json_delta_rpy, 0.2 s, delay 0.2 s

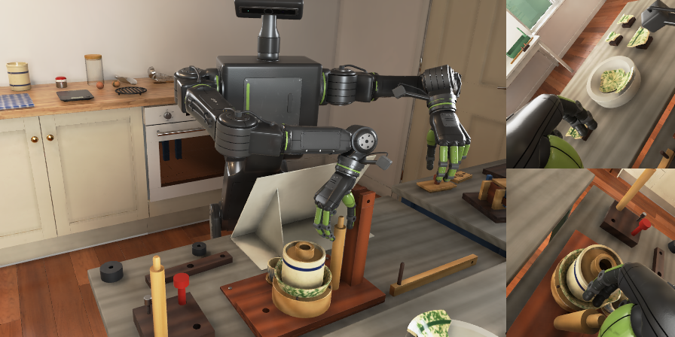R 407 110 954, 3 25 -97, 27 -93 -23, 45, tips 13 17 124, 24 77 125, 6 78 125, -10 40 62, -22 40 55. L 410 336 1099, 0 0 -100, -99 14 0, 54, tips 15 -12 124, 24 -81 126, 6 -82 125, -10 -40 66, -22 -39 60. Base. Camera 1284 -285 1483, -91 18 -37, 19 98 3

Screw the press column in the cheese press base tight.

{"right": {"position": {"x": 0.2, "y": 0.7, "z": 2.1}, "grip": 0.49, "thumb": {"thumb_x": 1.2, "thumb_y": -0.8, "thumb_z": 0.2}, "ring": {"ring_x": 0.0, "ring_y": -0.2, "ring_z": 1.0}}}
